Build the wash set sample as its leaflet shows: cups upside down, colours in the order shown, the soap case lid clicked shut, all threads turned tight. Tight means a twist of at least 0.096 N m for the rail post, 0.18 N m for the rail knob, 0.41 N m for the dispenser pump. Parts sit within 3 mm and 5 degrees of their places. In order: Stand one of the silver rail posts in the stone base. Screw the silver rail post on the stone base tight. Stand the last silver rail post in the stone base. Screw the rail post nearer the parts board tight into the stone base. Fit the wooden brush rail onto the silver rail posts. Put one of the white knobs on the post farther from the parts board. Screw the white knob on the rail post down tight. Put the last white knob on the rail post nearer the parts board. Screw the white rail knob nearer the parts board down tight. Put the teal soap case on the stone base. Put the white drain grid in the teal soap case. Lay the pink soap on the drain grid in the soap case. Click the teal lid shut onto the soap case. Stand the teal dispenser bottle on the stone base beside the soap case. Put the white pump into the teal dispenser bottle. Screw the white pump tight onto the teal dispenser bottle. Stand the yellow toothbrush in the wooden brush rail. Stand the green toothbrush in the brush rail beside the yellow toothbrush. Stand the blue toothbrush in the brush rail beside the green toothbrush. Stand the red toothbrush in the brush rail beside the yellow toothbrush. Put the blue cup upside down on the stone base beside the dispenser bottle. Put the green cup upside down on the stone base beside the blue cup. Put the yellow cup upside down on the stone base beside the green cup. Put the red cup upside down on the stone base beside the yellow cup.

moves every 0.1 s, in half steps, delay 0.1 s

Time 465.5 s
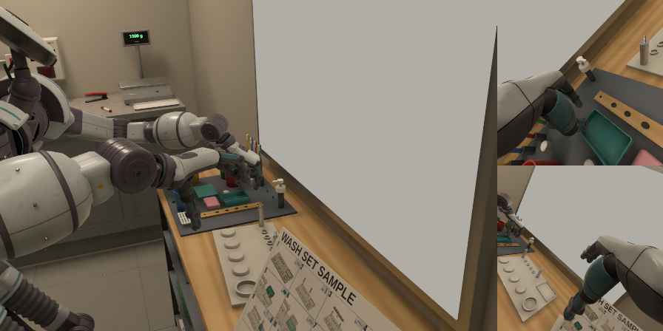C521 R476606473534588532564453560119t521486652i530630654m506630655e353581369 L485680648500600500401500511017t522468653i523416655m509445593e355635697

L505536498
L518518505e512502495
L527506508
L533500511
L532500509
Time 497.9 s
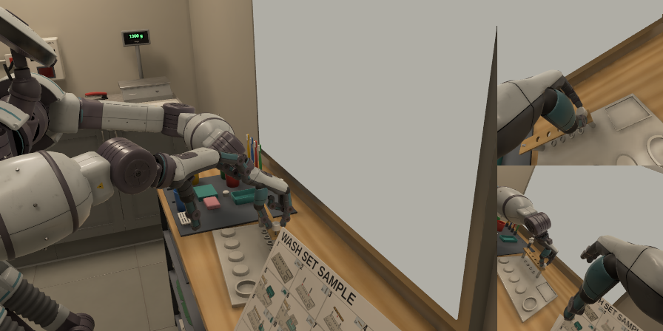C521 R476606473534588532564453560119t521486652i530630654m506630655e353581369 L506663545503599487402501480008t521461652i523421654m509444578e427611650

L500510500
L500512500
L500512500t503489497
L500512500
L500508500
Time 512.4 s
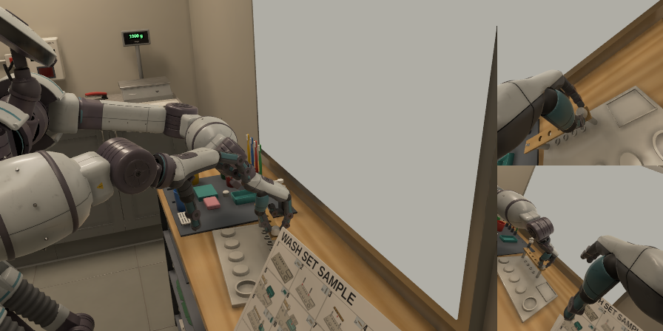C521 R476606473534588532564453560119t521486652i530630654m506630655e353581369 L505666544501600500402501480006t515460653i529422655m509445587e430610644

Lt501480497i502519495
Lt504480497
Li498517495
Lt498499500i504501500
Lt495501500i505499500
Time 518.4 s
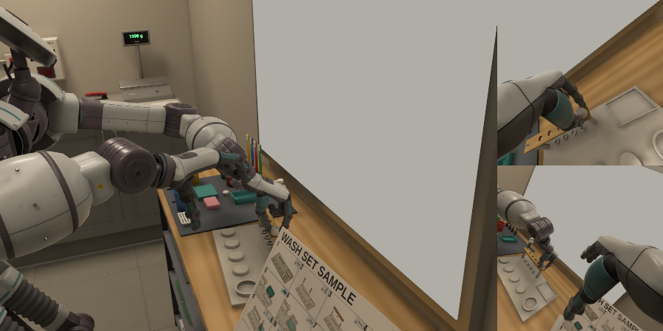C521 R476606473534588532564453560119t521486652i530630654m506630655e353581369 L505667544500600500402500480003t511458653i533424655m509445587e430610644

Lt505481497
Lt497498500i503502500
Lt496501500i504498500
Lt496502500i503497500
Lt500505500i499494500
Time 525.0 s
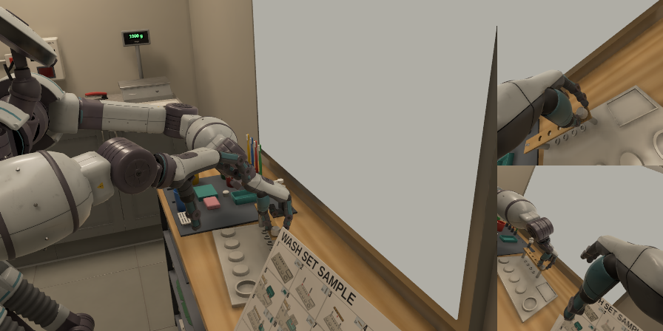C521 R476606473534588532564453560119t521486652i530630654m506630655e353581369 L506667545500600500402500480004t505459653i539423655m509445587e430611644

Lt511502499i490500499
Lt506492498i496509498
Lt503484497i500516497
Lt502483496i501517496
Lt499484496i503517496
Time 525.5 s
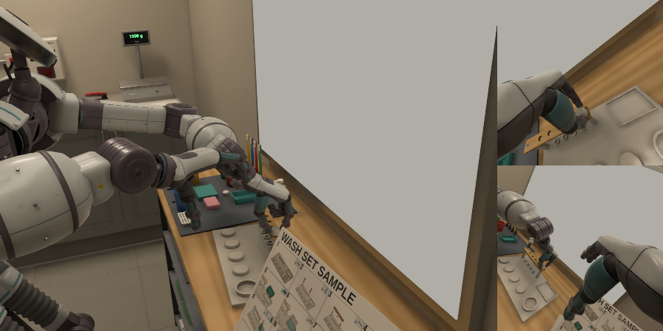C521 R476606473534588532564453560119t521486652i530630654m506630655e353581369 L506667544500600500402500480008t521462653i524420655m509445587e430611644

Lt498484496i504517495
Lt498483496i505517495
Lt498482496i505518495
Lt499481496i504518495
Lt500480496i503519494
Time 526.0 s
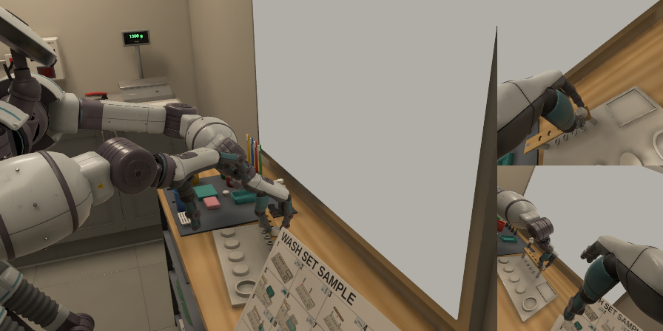C521 R476606473534588532564453560119t521486652i530630654m506630655e353581369 L505667544501600500402501480006t515460653i529422655m509445587e430610644

Lt502480497i501519495
Lt504480497
Li497517495
Lt496499500i503500500
Lt495502500i505498500
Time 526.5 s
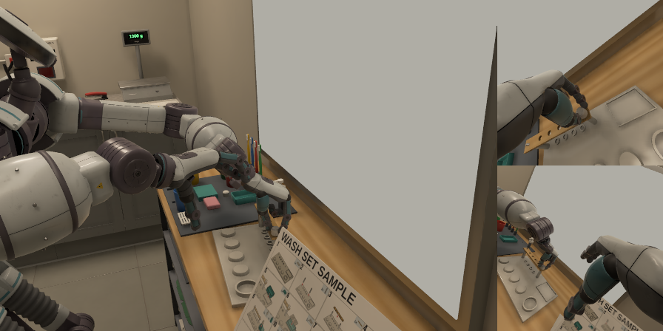C521 R475606473534588532564453560119t521486652i530630654m506630655e353581369 L505667544500600500402500480000t506454653i537428655m509445587e430610644

Lt498504500i504496500
Lt504507500i497493500
Lt512509500i490491500
Lt516509500i485492500
Lt513505500i488497500
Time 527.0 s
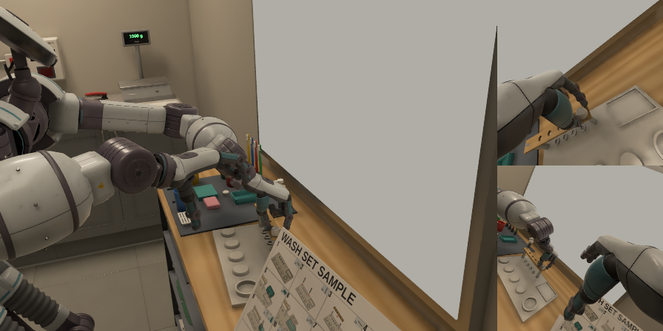C521 R476606473534588532564453560119t521486652i530630654m506630655e353581369 L506667545500600500402500480007t508460653i536421655m509445587e430611644

Lt507496499i493505499
Lt504487497i499514497
Lt503482496i501518496
Lt499484496i503517495
Lt498484496i503517495
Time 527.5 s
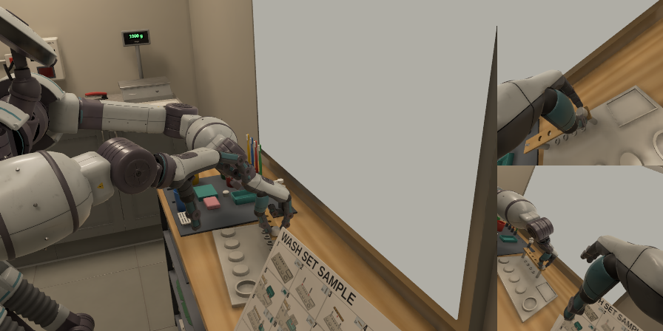C521 R476606473534588532564453560119t521486652i530630654m506630655e353581369 L506667544500600500402500480008t521462653i524421655m509445587e430611644

Lt498483496i504517495
Lt498482496i504518495
Lt499481496i505518495
Lt500480496i504519494
Lt501480496i502519494
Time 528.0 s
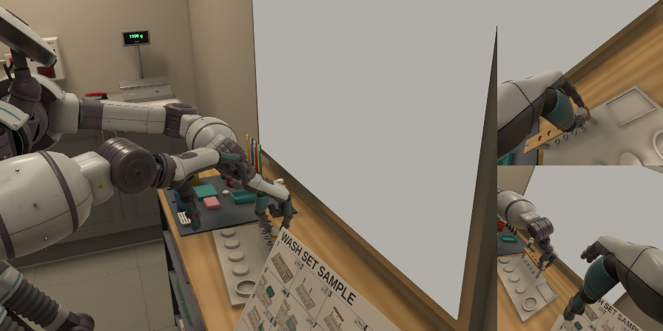C521 R476606473534588532564453560119t521486652i530630654m506630655e353581369 L505667544500600500402500480005t514460653i530422655m509445587e430611644

Lt503480497i500519495
hold
Lt497498500i503502500
Lt496501500i505498500
Lt496502500
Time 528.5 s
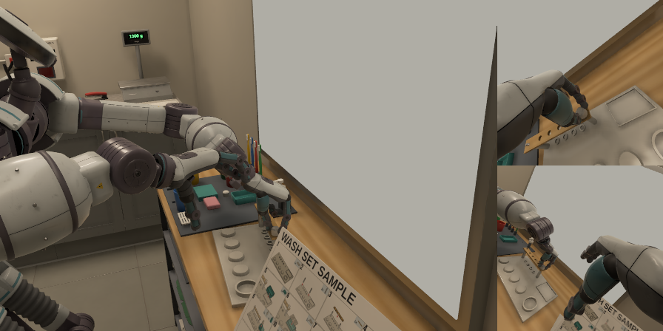C521 R475606473534588532564453560119t521486652i530630654m506630655e353581369 L505667544500600500402500480000t506454653i538428655m509445587e430610644

Lt501505500i500495500
Lt508508500i492492500
Lt515510500i486491500
Lt515507500i485493500
Lt510500499i491501499
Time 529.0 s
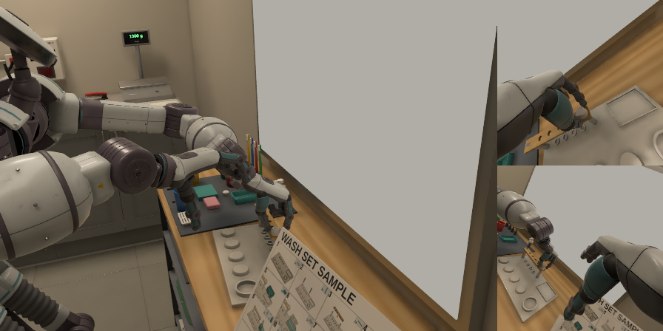C521 R476606473534588532564453560119t521486652i530630654m506630655e353581369 L505667544500600500402500480010t511462653i533419655m509445587e430611644

Lt505490498i497510498
Lt503483496i501517496
Lt499483496i502518496
hold
Lt498484496i504517495
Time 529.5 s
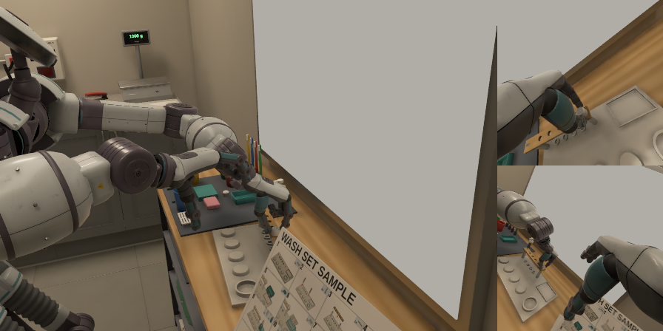C521 R476606473534588532564453560119t521486652i530630654m506630655e353581369 L505667544500600500402500480008t520461653i524421655m509445587e430611644

Lt498483496i505518495
Lt498482496i505518495
Lt499480496i504518494
Lt500480496i503519494
Lt501480497
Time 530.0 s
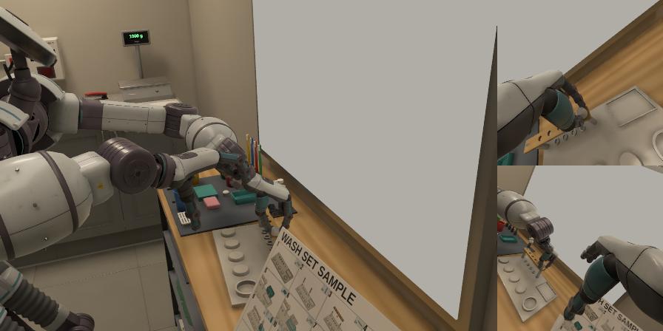C521 R476606473534588532564453560119t521486652i530630654m506630655e353581369 L505667544501600500402500480004t512458653i532424655m509445587e430611644

Lt504481497i499518495
Lt497497500i503503500
Lt496500500i504500500
Lt496502500i505498500
L502502501t499503500i501496500
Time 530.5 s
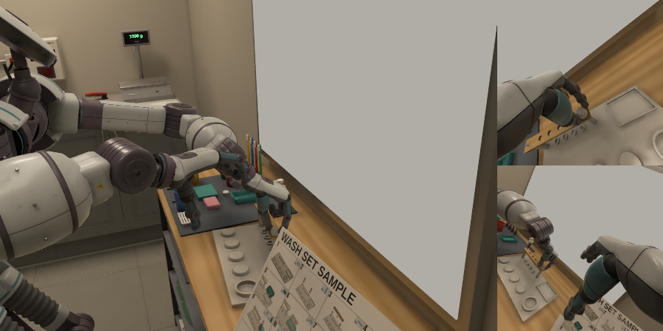C521 R476606473534588532564453560119t521486652i530630654m506630655e353581369 L505667544500600500402500480000t504455653i539428655m509445587e430610644

Lt505507500i495493500
Lt513509500i488491500
Lt516509500i485492500
Lt512504500i489498500
Lt507494499i495507499
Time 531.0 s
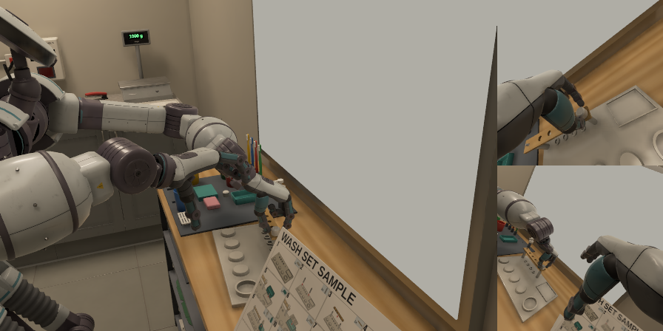C521 R476606473534588532564453560119t521486652i530630654m506630655e353581369 L506667544500600500402500480014t517465653i527417655m509445587e430611644

Lt504485497i500515497
Lt503482496i502517496
Lt498484496i502517496
Lt498484495i503517495
Lt498483496i504517495
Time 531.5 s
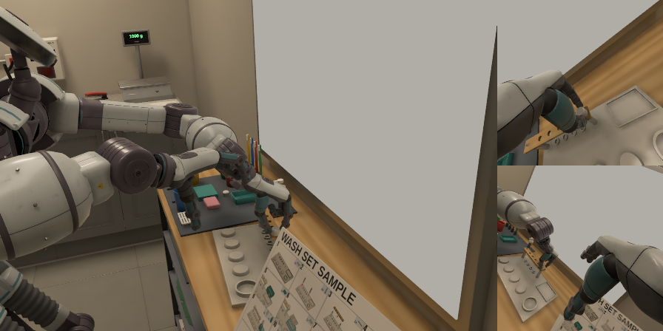C521 R476606473534588532564453560119t521486652i530630654m506630655e353581369 L506667544501600500402500480008t520461653i524421655m509445587e430611644

Lt498482496i505518495
Lt499481496i505518495
Lt500480496i504518494
Lt501480496i501518494
Lt503480497i499518495
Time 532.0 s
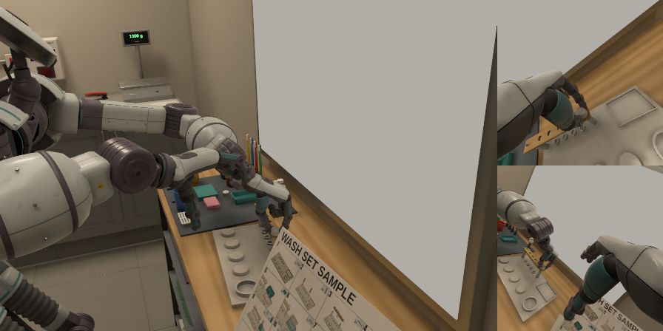C521 R476606473534588532564453560119t521486652i530630654m506630655e353581369 L505667544500600500402500480002t510457653i534425655m509445587e430611644

Li498517495
Lt497498500i504501500
Lt495501500i505498500
Lt497503500i504496500
Lt502506500i498494500
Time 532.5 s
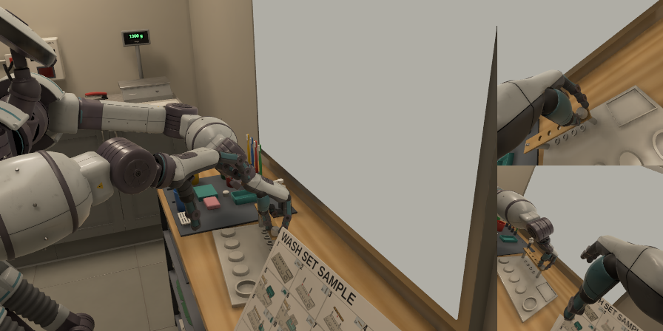C521 R476606473534588532564453560119t521486652i530630654m506630655e353581369 L505667544500600500402500480000t503455653i540427655m509445587e430611644

Lt510509500i491491500
Lt515509500i485492500
Lt514505500i486495500
Lt509498499i492503499
Lt505488498i498512498
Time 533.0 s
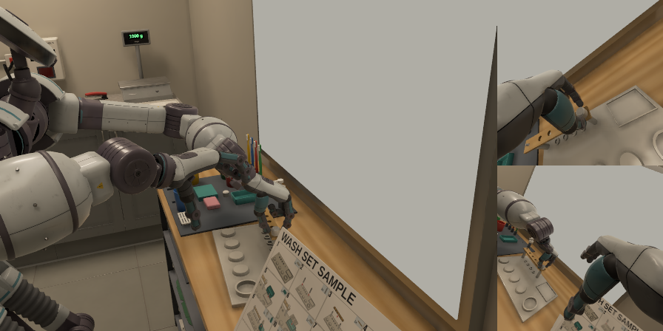C521 R476606473534588532564453560119t521486652i530630654m506630655e353581369 L506667544500600500402500480013t519465653i525417655m509445587e430611644

Lt503483496i501517496
Lt499483496i503517496
Li503517495
Lt498483495i504517495
Lt498482496i504518495
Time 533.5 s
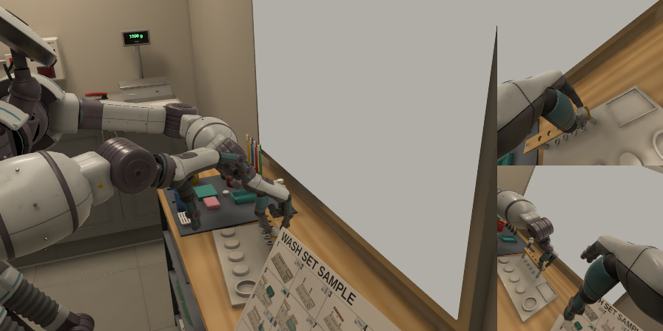C521 R476606473534588532564453560119t521486652i530630654m506630655e353581369 L506667544501600500402500480008t519461653i525421655m509445587e430611644

Lt498481496i505518495
Lt499480496i504518495
L499502502t501480496i503519495
Lt503480497
Lt504481497i499518495
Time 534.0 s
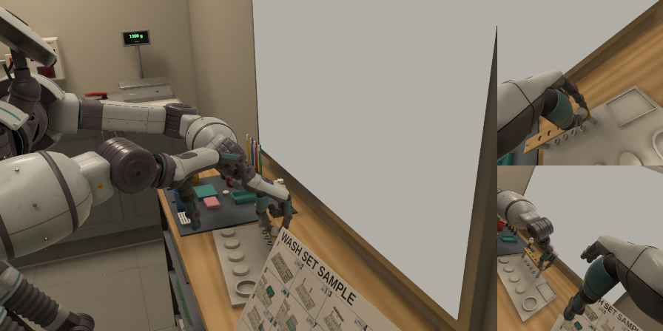C521 R476606473534588532564453560119t521486652i530630654m506630655e353581369 L505667544501600500402501480001t509457653i535426655m509445587e430611644

Lt497497500i503502500
Lt496500500i505499500
Lt496502500i504497500
Lt500504500i501495500
Lt507508500i494492500
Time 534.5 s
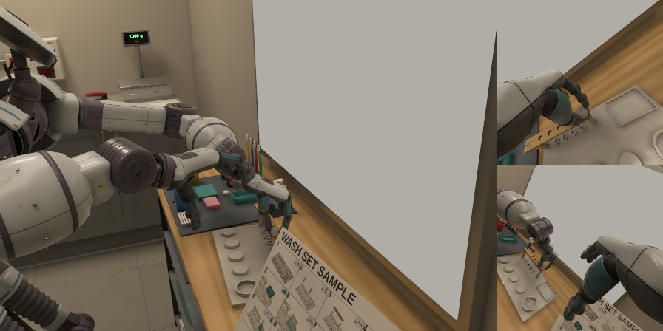C521 R476606473534588532564453560119t521486652i530630654m506630655e353581369 L505667545500600500402500480000t503456653i541426655m509445587e430611644

Lt514510500i487491500
Lt515508500i485493500
Lt511502499i490500499
Lt506492498i496509498
Lt503484497i500516497
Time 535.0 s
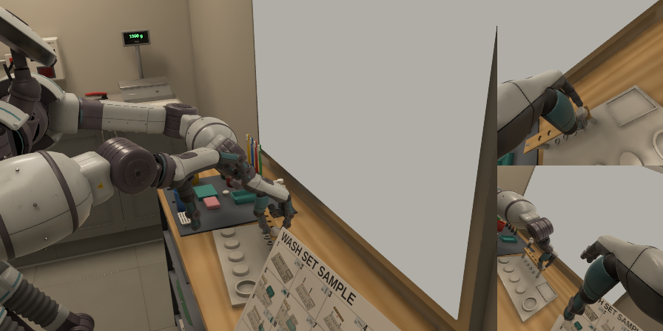C521 R476606473534588532564453560119t521486652i530630654m506630655e353581369 L505667544500600500402500480012t520464653i525418655m509445587e430611644

Lt502483496i501517496
Lt498484496i502517496
Lt498484496i504517495
Lt498483496i505518495
Lt498482496i505518495
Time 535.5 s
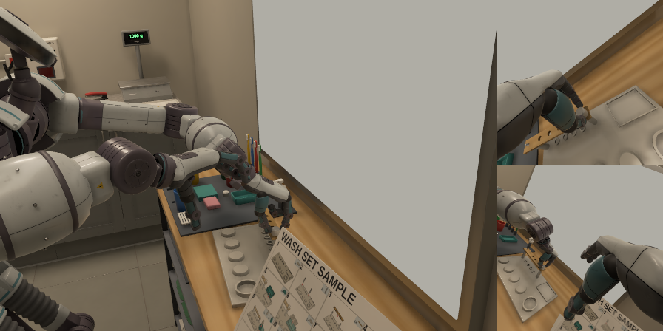C521 R476606473534588532564453560119t521486652i530630654m506630655e353581369 L505667544501600500402501480007t518461653i525421655m509445587e430611644

Lt498481496i504519495
Lt499480496i503519494
Lt501480497i502519495
Lt503480497i500519495
hold
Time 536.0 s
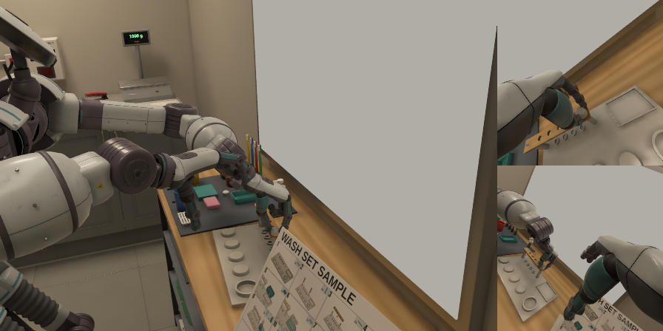C521 R476606473534588532564453560119t521486652i530630654m506630655e353581369 L505667544501600500402500480000t508456653i535426655m509445587e430611644

Lt497499500i504501500
Lt496502500i505498499
Lt498504500i503496499
L502502501t504507500i497493500
Lt511509500i490491500
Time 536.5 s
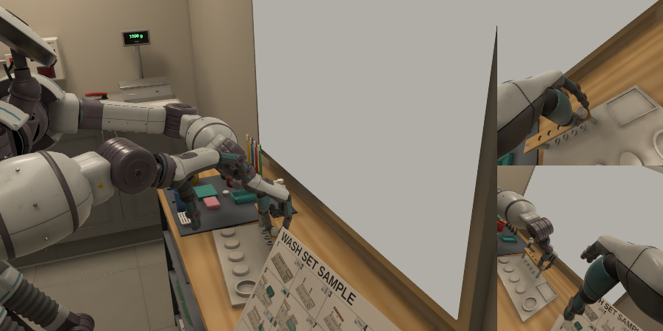C521 R476606473534588532564453560119t521486652i530630654m506630655e353581369 L505667545500600500402500480001t503456653i540426655m509445587e430611644

Lt515509500i485492500
Lt513505500i488496500
Lt508496499i493505499
Lt504487497i499514497
Lt503482496i501518496
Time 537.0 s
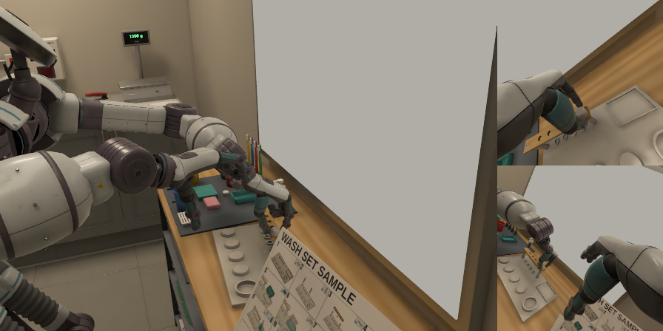C521 R476606473534588532564453560119t521486652i530630654m506630655e353581369 L506667544500600500402500480010t521463653i524420655m509445587e430611644

Lt499483496i503517496
Lt498484496
Lt497483495i504517495
Lt498482496i504518495
Lt499481496i505518495
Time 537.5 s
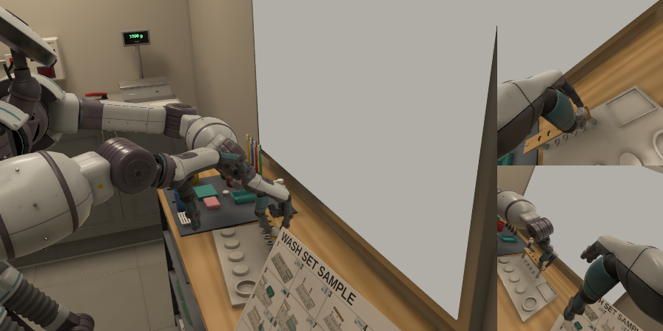C521 R476606473534588532564453560119t521486652i530630654m506630655e353581369 L506667544501600500402501480007t517461653i526422655m509445587e430611644

Lt500480496
Lt501480497i503518495
Lt503480497i501518495
Lt504480497i499518495
Lt497498500i503502500
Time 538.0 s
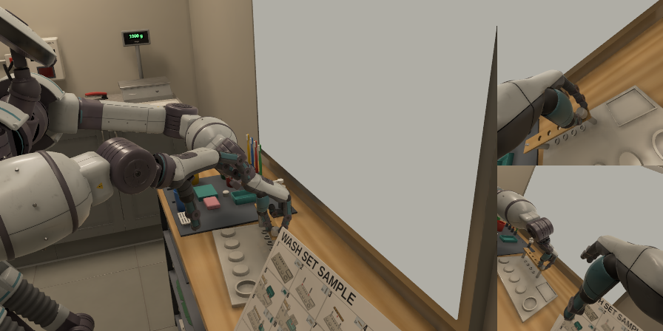C521 R475606473534588532564453560119t521486652i530630654m506630655e353581369 L505667544500600500402500480000t507455653i536428655m509445587e430611644

Lt495501500i504498500
Lt496502500i504497500
Lt501505500i500494500
Lt509508500i493492500
Lt515509500i486491500
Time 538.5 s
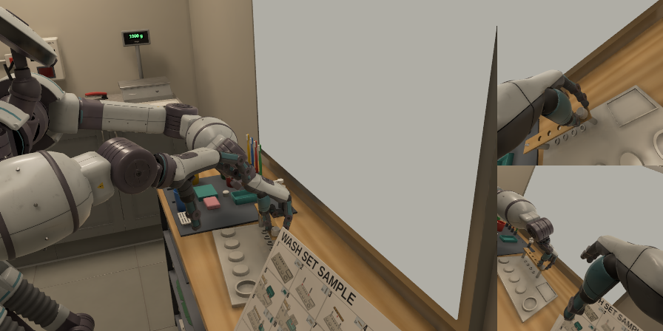C521 R476606473534588532564453560119t521486652i530630654m506630655e353581369 L506667545500600500402500480003t504458654i540424655m509445587e430611644

Lt515507500i485494500
Lt510500499i491501499
Lt505490498i497511498
Lt503483496i501517496
Lt499483496i502518496
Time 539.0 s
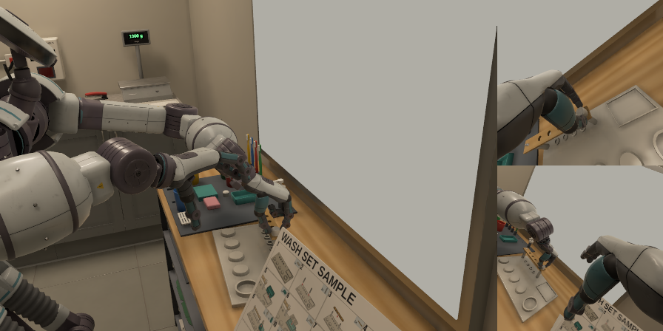C521 R476606473534588532564453560119t521486652i530630654m506630655e353581369 L506667544500600500402500480009t521462653i524420655m509445587e430611644

hold
Lt498483495i504517495
Lt498482496i505517495
Lt498481496i505518495
Lt499480496i504518495
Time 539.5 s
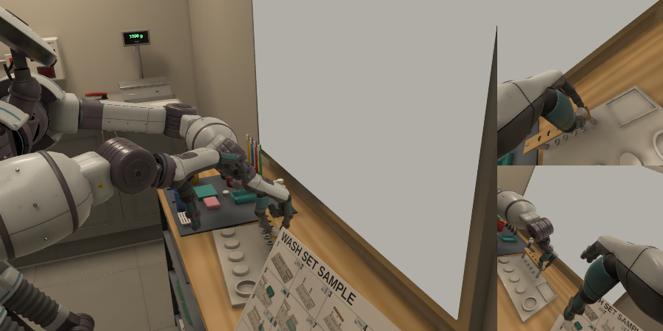C521 R476606473534588532564453560119t521486652i530630654m506630655e353581369 L506667544501600500402501480006t515460653i528422655m509445587e430611644

Lt501480496i503518495
Lt502480496i501519494
Lt504480497
Lt497497500i503503500
Lt496500500i504500500
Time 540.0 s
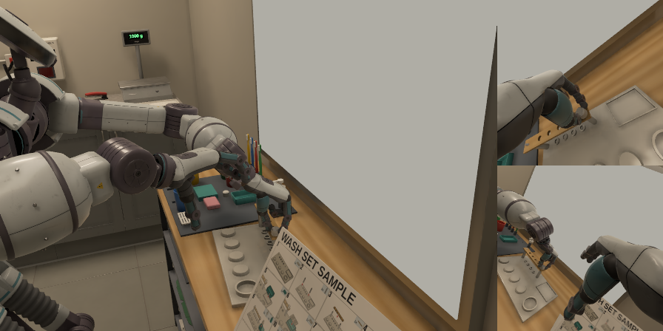C521 R476606473534588532564453560119t521486652i530630654m506630655e353581369 L505667544500600500402500480000t506455653i536428655m509445587e430611644

Lt496502500i505498500
Lt499503500i502496500
Lt505507500i495492500
Lt513509500i488491500
Lt516508500i485492500
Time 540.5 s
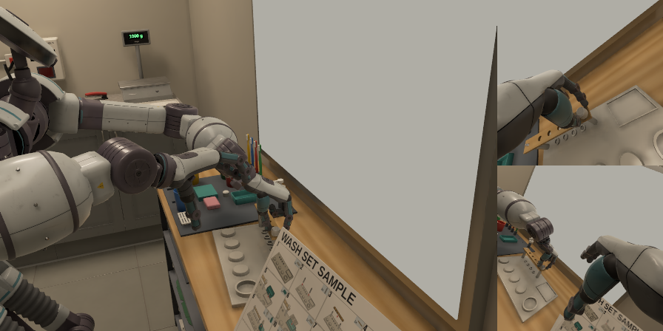C521 R476606473534588532564453560119t521486652i530630654m506630655e353581369 L506667545500600500402500480006t506460653i537422655m509445587e430611644

Lt512503500i489498500
Lt507494499i495507499
Lt504485497i500515497
Lt503482496i502518496
Lt498484496
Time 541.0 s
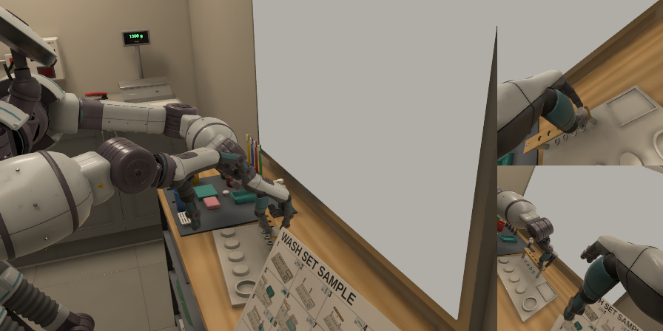C521 R476606473534588532564453560119t521486652i530630654m506630655e353581369 L506667544500600500402500480008t521462653i524421655m509445587e430611644

Lt498484495i503517495
Lt498483495i504517494
Lt498482495i504518494
Lt499481496i504518495
Lt500480496i504518495
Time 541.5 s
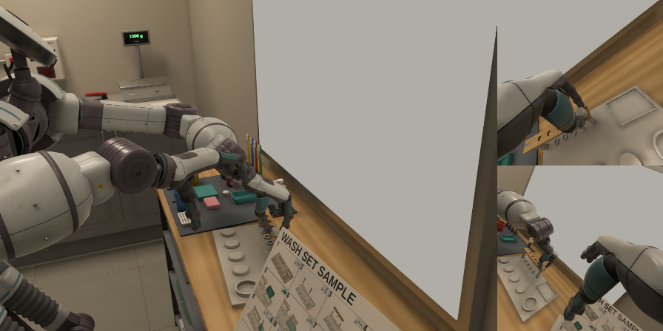C521 R476606473534588532564453560119t521486652i530630654m506630655e353581369 L506667544501600500402500480006t515460653i528422655m509445587e430611644

Lt501479497i502518495
Lt503480497i500518495
Lt505481497i498517495
Lt497498500i504501500
Lt495501500i505498500
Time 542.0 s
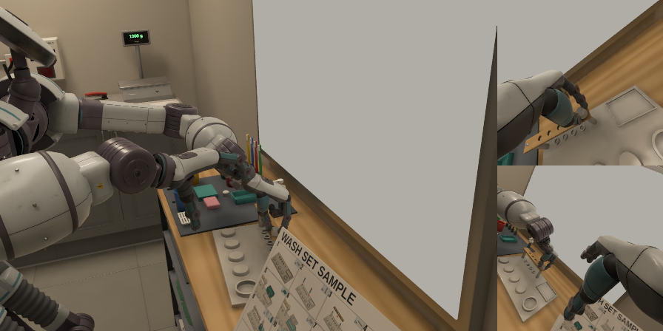C521 R475606473534588532564453560119t521486652i530630654m506630655e353581369 L505667544500600500402500480000t506454653i537428655m509445587e430611644

Lt497502500i504497500
Lt502506500i498494500
L500502500t510509500i491492500
Lt515509500i485492500
Lt514506500i487495500
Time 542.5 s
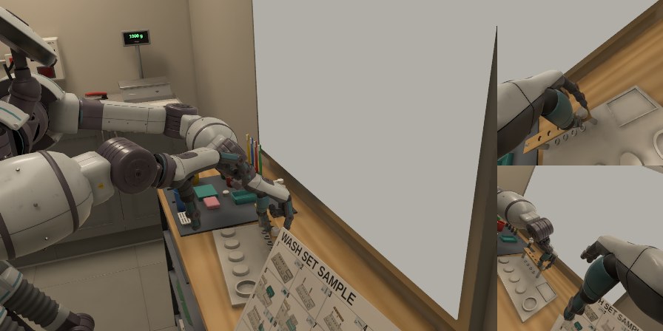C521 R476606473534588532564453560119t521486652i530630654m506630655e353581369 L506667545500600500402500480008t510461654i534420655m509445587e430611644

Lt509498499i493503499
Lt505488497i498512497
Lt503482496i501517496
Lt499483496i502517496
Lt498484496i503517496
Lt498483495i504517495
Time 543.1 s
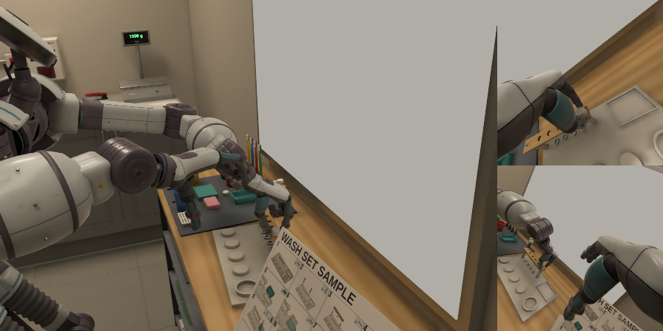C521 R476606473534588532564453560119t521486652i530630654m506630655e353581369 L506667544500600500402500480008t520461653i524421655m509445587e430611644

Lt498482496i504518495
Lt498481496i504518495
Lt499480496i504518495
Lt500479496i503519495
Lt502479497i501519495
